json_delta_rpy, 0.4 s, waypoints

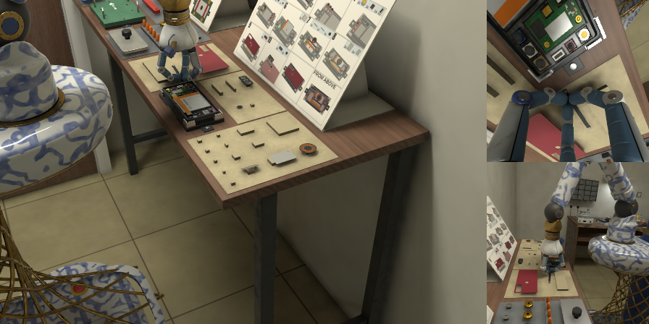R 435 148 804, 1 0 -100, -43 90 -1, 4, tips 0 -10 133, 9 5 133, -9 5 133. Base. Camera 37 -980 1436, 35 72 -60, 89 -45 -2

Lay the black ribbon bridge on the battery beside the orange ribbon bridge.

{"arm": {"position": {"x": 0.1, "y": 0.1, "z": 1.7}, "grip": 0.01, "thumb": {"thumb_x": 0.0, "thumb_y": 0.6, "thumb_z": -0.4}, "index": {"index_x": -1.8, "index_y": -1.1, "index_z": -0.1}, "middle": {"middle_x": 1.8, "middle_y": 0.1, "middle_z": -0.9}}}
